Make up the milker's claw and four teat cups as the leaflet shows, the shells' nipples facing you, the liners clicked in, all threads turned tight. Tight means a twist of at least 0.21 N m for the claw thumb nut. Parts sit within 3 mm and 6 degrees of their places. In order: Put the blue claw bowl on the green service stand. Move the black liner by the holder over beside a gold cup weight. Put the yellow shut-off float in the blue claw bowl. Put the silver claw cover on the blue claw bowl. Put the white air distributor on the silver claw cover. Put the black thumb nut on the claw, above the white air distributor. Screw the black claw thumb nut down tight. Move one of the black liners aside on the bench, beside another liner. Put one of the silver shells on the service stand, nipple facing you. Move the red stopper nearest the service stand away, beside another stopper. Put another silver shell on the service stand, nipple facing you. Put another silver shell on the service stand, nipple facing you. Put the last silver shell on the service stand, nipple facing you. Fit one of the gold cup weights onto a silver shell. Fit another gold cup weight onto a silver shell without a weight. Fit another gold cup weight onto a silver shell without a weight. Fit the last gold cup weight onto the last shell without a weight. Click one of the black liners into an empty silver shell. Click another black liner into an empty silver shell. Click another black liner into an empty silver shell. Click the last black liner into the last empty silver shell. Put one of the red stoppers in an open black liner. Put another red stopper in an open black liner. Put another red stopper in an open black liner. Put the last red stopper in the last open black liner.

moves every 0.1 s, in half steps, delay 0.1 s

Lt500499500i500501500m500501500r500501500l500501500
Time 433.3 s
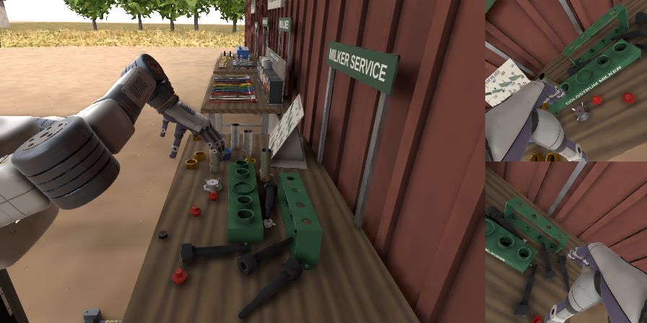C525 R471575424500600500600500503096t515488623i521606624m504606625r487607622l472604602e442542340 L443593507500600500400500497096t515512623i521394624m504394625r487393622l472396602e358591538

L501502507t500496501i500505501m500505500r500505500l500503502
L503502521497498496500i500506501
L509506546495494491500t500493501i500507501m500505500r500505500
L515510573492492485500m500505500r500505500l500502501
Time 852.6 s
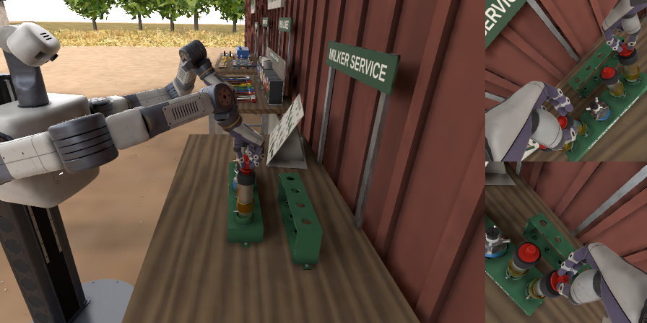C525 R503594449493600500596507529007t515537624i524559625m506560625r490543556l478541551e425551382 L483574506500600500403500523025t515474624i524433625m507433625r490460566l479461560e431573574

R499502497501500494500
R497502496503500488500
R495502497505500485500
R493502497506500483500
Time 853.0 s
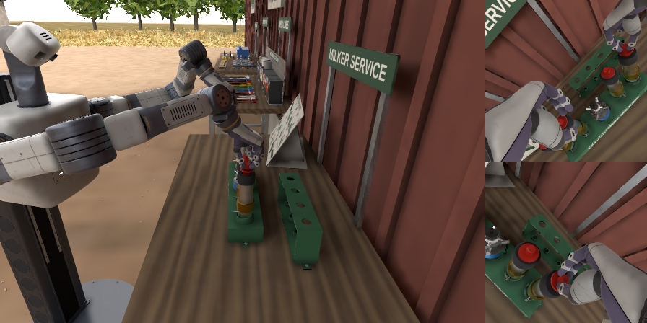C525 R503594449497600501596503529007t515537624i524559625m506560625r490543556l478541551e425551380 L483574506500600500403500523025t515474624i524433625m507433625r490460566l479461560e431573574

R495502497
hold
hold
hold
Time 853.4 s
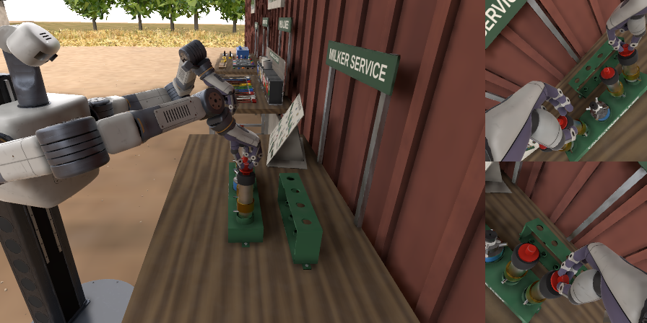C525 R502594448503600503596496529007t515537624i524559625m506560625r490543556l478541551e424551376 L483574506500600500403500523025t515474624i524433625m507433625r490460566l479461560e431573574

hold
R500502500t501519493i499491497m499490496
R500506500t502525489i498488495m499488494
R500510500
R500514500m499487494e498498499
R500516500500500500500
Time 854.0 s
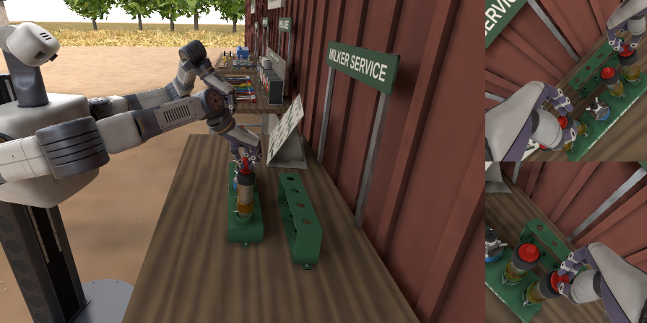C525 R502594448504600503596496529006t515538624i524559624m506560624r490543556l478541551e424551376 L483573506500600500403500523025t515474624i524433625m507433625r490460566l479461560e431573574

R502520501
R503524499
R503526499
R503528499
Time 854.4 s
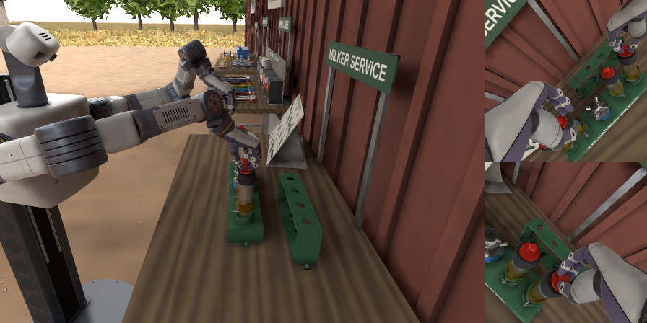C525 R502595449504600503596495529005t515539623i524559624m504559624r490543556l478541551e423551376 L483573506500600500403500523025t515474624i524433625m507433625r490460566l479461560e431573574

R504530500
R504532500
R502534501
R502534501t504525489i497488496m501489495
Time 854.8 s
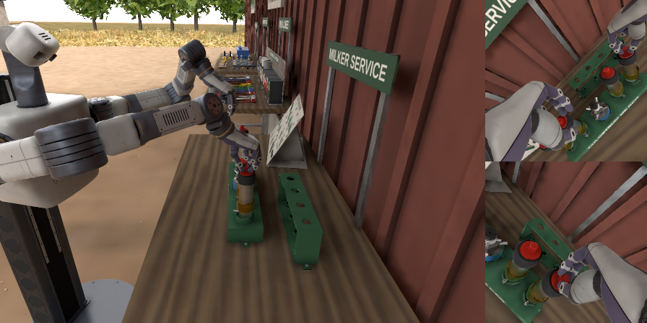C525 R502597449505600504596494529005t515539623i524559624m504559624r490543556l478541551e424552375 L482573506500600500403500523025t515474624i524433625m507433625r490460566l479461560e431573574

R503538499
R504542500
R504544500
R504546500
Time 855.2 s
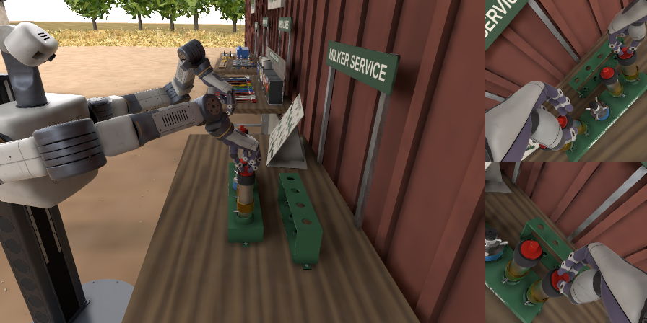C525 R502597448505600504596494529005t515540623i524561625m505560625r490543556l478541551e424552375 L482573506501600500403501523025t515474624i524433625m507433625r490460566l479461560e431573574

hold
hold
R506538501
R506530501
R505516503
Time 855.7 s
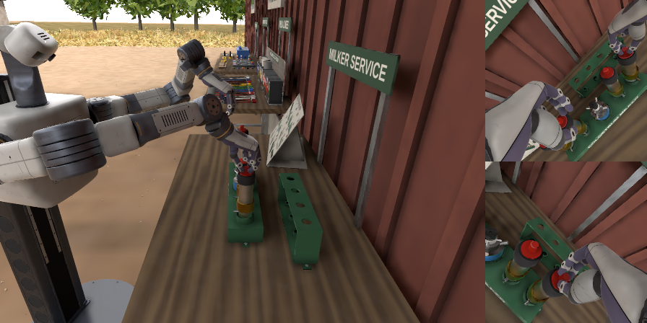C525 R502597448505600504596494529005t515540623i524561625m505560625r490543556l478541551e424552375 L482573506501600500403501523025t515474624i524433625m507433625r490460566l479461560e431573574

R504504502t502518493i498489497m501490496
R504500502t501506498i499496499m500497499
R502496501t500499500i500501500m500501500
R500496500t500498500i500504500m499503500
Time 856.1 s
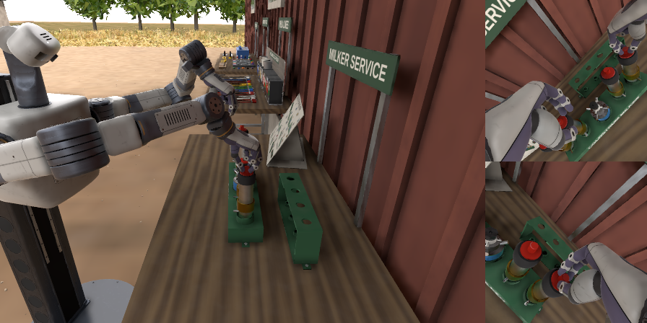C525 R502597449503600503596496529006t515539623i524561625m505560625r490543556l478541551e424551376 L483574506500600500403500523025t515474624i524433625m507433625r490460566l479461560e431573574

R500494500t500496500i500506500m500505500
Rt500490500i500507500m501507500r500498504l500500503
Rt500489500i500503500m501504500l500499503
Rt500492500m501501500r500498507l501498506
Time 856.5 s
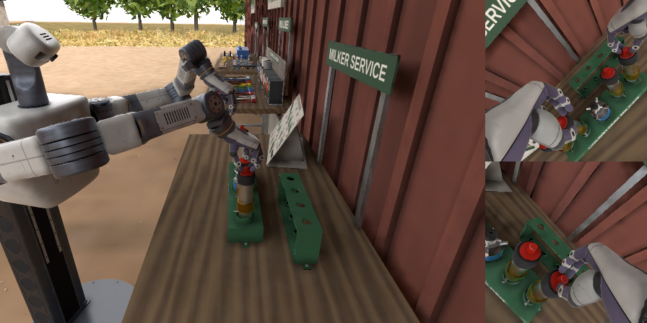C525 R502596449504600503596496529020t515532624i524568625m505567625r490542558l478541553e424551376 L483573506500600500403500523025t515474624i524433625m507433625r490460566l479461560e431573574

Rt500497501r500500504
Rr500500504l500500503
Rl500500502
Rr500500502l500500502
R500494500
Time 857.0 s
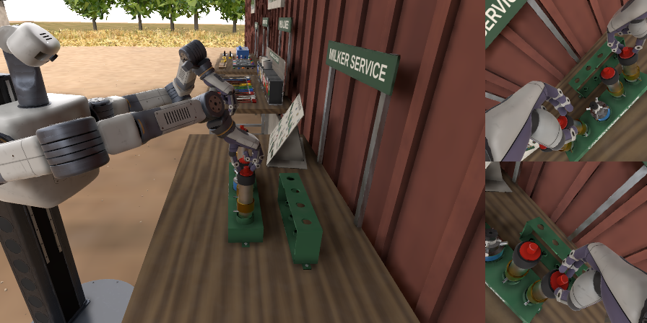C525 R502596449504600503596496529025t515526625i524567625m506567625r490541564l478540558e424551376 L483574506500600500403500523025t515474624i524433625m507433625r490460566l479461560e431573574

R500484500r500499501
R499462497r500499501
R495438491
R481434469500504500500
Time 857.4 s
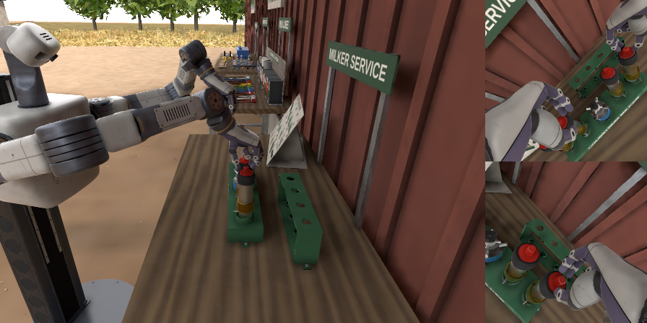C525 R502593448503600503596496529025t515527625i524567625m506567625r490540565l478539559e423550376 L483574506500600500403500523025t515474624i524434625m507433625r490460566l479461560e431573574

R462456436500512500500
R447478411499516502500
R441488400499516502500
R442488402499516502500
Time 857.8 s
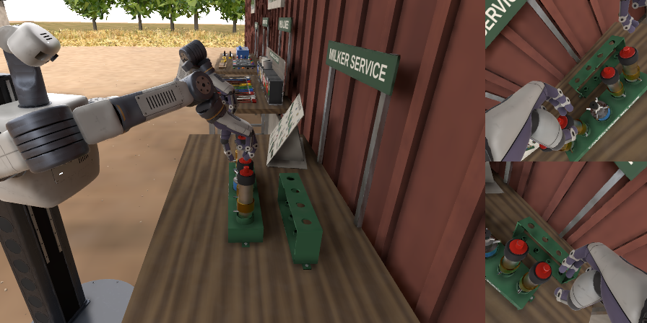C525 R496583437504600503597496522025t515527625i524567625m506567625r490540566l478539559e417544366 L483574506500600500403500523025t515474624i524433625m507433625r490460566l479461560e431573574

R443490405499516502500e437488422
R443488405498516504500e434490428
R441490404498516504500e433496431
R442488402498516504500e430502432
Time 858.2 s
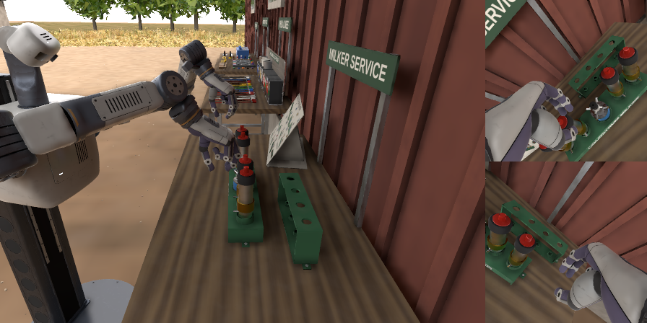C525 R484581418503600502599497511025t515527625i524567625m506567625r490540566l478539559e405542350 L483574506500600500403500523025t515474624i524433625m507433625r490460566l479461560e431573574

R442488402499516502500e428506436
R442488402501516503500e426510441
R441488404499516502500e424514445
R441490404498516504500e423516451
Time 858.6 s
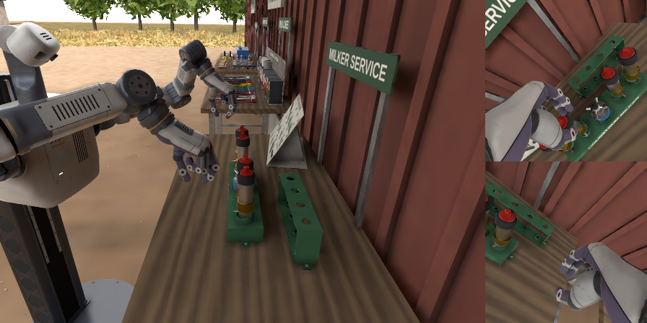C525 R472578398502600502600498500025t515527625i524567625m506567625r490540566l478539559e390543337 L483574506500600500403500523025t515474624i524433625m507433625r490460566l479461560e431573574

R443488405498514504500e424518456
R444488403498516504500e424522460
R444488403499516502500e424524465
R446490408499516502500
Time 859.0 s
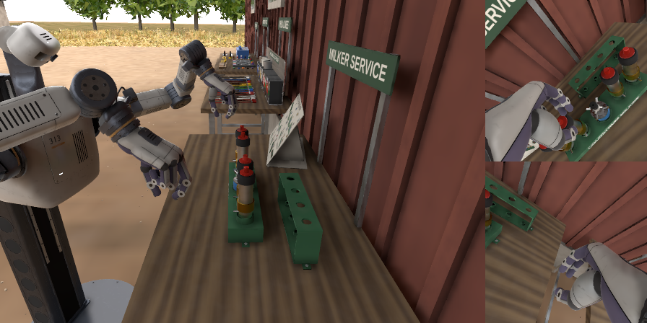C525 R460576378501600501599499489025t515527625i524567625m506567625r490540566l478539559e374547327 L483574506500600500403500523025t515474624i524433625m507433625r490460566l479461560e431573574

R449490415499514502500
R459492432499510502500
R473494454499506502500
R485496475499504502500
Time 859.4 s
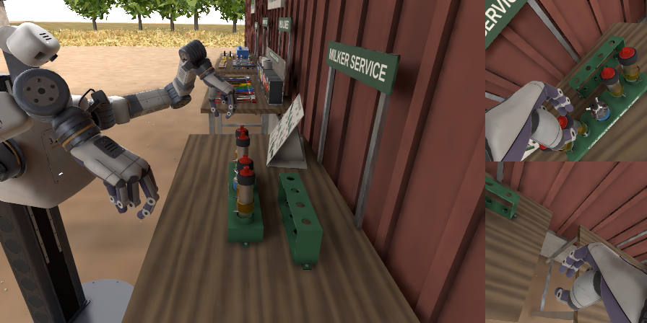C525 R450574361500600501598500479025t515527625i524567625m506567625r490540566l478539559e360553321 L483574506500600500403500523025t515474624i524433625m507433625r490460566l479461560e431573574

hold
hold
hold
hold
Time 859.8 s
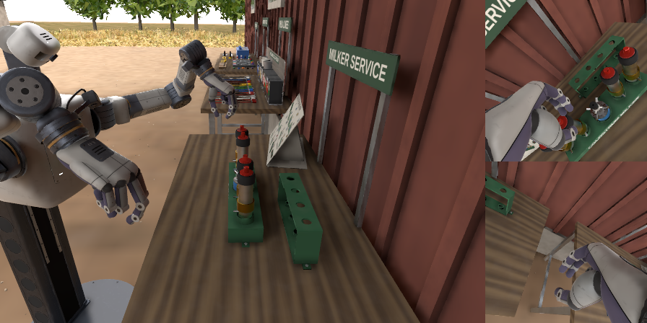C525 R448573358500600500597500478025t515527625i524567625m506567625r490540566l478539559e358554321 L483574506500600500403500523025t515474624i524433625m507433625r490460566l479461560e431573574

hold
hold
hold
hold
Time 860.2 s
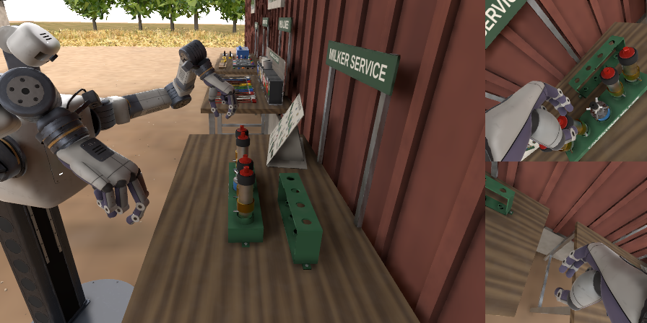C525 R448573358500600500597500478025t515527625i524567625m506567625r490540566l478539559e358554321 L483574506500600500403500523025t515474624i524433625m507433625r490460566l479461560e431573574

hold
hold
hold
hold
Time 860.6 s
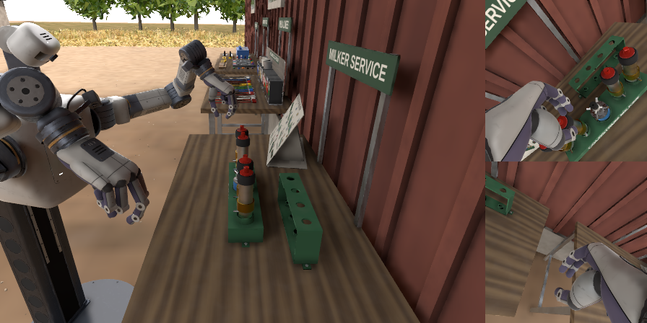C525 R448573358500600500597500478025t515527625i524567625m506567625r490540566l478539559e358554321 L483574506500600500403500523025t515474624i524433625m507433625r490460566l479461560e431573574

done
